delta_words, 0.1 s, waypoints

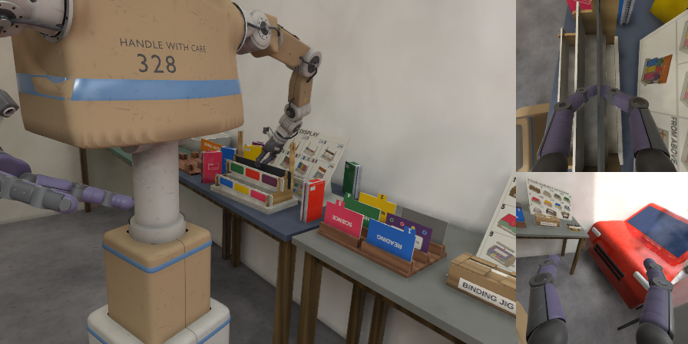R -157 139 348, 98 20 -6, 2 -35 -94, 126, tips 0 -74 146, 0 74 147. L 30 387 1457, -43 82 38, 70 3 71, 0, tips 0 3 144, 0 -10 145. Base. Camera 506, 1 28 96, 100 -5 0

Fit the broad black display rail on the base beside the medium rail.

R right 0 L right 1 down 7 near 4 tipaway 0t500471479i500543468 B500500500
